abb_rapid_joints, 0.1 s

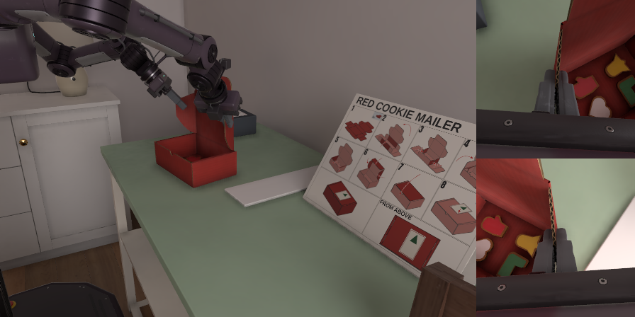R joints 88 70 -108 106 -29 -2 83, 566 -231 173, 52 42 -75, 63 -78 0, 2. L joints 39 32 -52 109 -53 -55 90, 539 16 174, 61 -29 -74, -44 -90 0, 2. Torso joints 740. Base. Camera 56 -1140 475, 48 80 -37, 86 -51 0
T_ROB_R: MoveAbsJ [88.5,69.6,-108.4,106.2,-29.2,-2.4,83.2], vmax, fine, tool0;
T_ROB_R: g_MoveTo 2.1;
T_ROB_L: MoveAbsJ [39.4,32.0,-52.2,109.3,-52.8,-54.6,90.1], vmax, fine, tool0;
T_ROB_L: g_MoveTo 2.1;
Set_torso [739.6];
Set_base [0.0,0.0,0.0];

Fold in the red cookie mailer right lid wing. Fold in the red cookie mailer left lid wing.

T_ROB_R: MoveAbsJ [86.0,73.0,-107.5,115.3,-28.2,-17.9,94.8], vmax, fine, tool0;
T_ROB_R: g_MoveTo 0.3;
T_ROB_L: MoveAbsJ [37.0,24.9,-52.6,109.3,-54.4,-68.8,99.0], vmax, fine, tool0;
T_ROB_L: g_MoveTo 0.0;
